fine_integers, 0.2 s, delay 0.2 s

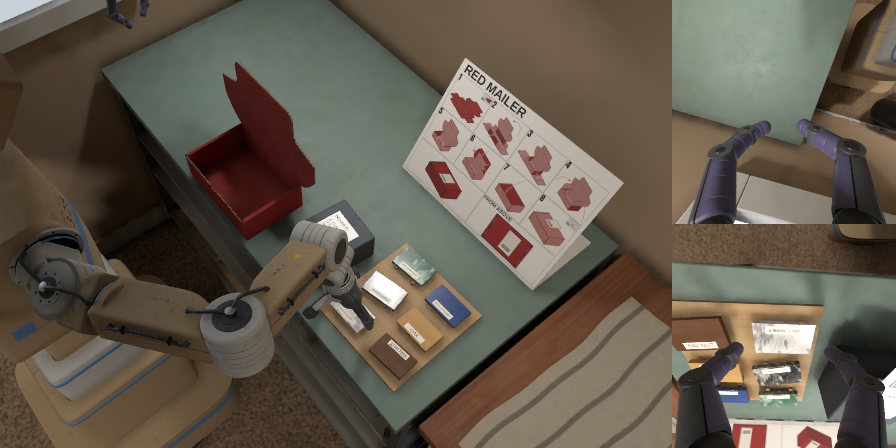R 436 -485 820, 21 0 -98, 3 100 0, 95, tips 0 -56 146, 0 56 146. L 492 336 992, 8 -6 -99, -96 -26 -7, 30, tips 0 23 146, 0 -23 147. Base. Camera 60 -880 1985, 35 41 -84, 75 -66 0
43630,-48452,82019,418,29342,-3,9526,0,-5623,14643,0,5564,14644,49166,33612,99211,-24834,19094,-1625,2950,0,2324,14604,0,-2286,14680,0,0,0

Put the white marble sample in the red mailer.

44459,-48567,78440,299,29267,31,9529,0,-5629,14642,0,5560,14677,49244,33564,99176,-24824,19091,-1604,2941,0,2324,14609,0,-2276,14685,-1,7,0
